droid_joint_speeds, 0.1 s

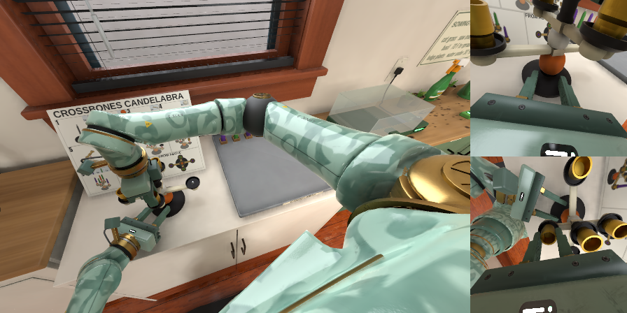R joints 86 14 -81 95 -142 118 145, 465 -8 147, 0 2 -100, 97 -26 0, 28. L joints 18 20 -38 98 64 -29 149, 499 0 27, 57 -76 -30, -80 -60 0, 41. Torso joints 278. Base. Head -37 48. Camera 152 -47 552, 54 -40 -74, -60 -80 0

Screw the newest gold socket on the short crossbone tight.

[0.00, 0.00, 0.00, 0.01, 0.00, 0.00, 0.01, 0.61, -0.01, 0.00, 0.00, 0.01, -0.01, 0.00, 0.00, 0.63, 0.000, 0.000, 0.000, 0.00, 0.00, 0.00]
